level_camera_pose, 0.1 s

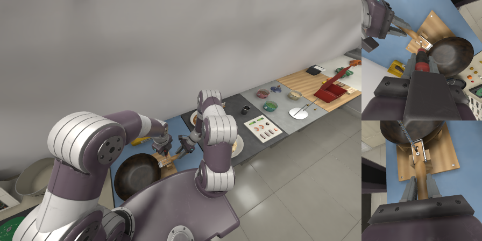R -13 780 314, -58 72 -38, -42 13 90, 27. L -88 622 272, 0 100 1, -59 1 -80, 30. Base. Camera 892, 0 79 61, 100 0 0
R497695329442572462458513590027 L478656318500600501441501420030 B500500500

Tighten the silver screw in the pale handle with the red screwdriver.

R497695329442572462458513590017 L479655318500600501487501401021
